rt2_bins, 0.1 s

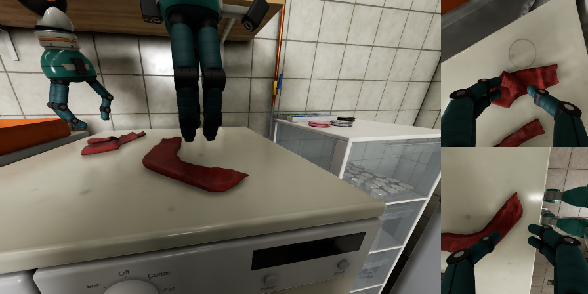R 378 -18 94, 0 -1 -100, -100 -8 0, 45, tips 0 -32 146, 12 31 147, -12 30 146. L 623 243 75, 19 -2 -98, 82 -54 17, 41, tips 0 30 145, 12 -29 146, -12 -29 146. Base. Head -10 18. Camera 190 -16 121, 94 -16 -31, -17 -99 0

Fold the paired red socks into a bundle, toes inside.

0 128 128 128 128 128 128 164 128 128 128 128 128 128 128 128 128 130 126 126 130 128 115 172 128 128 128 128 128 128 128 128 128 128 128 128 128 128
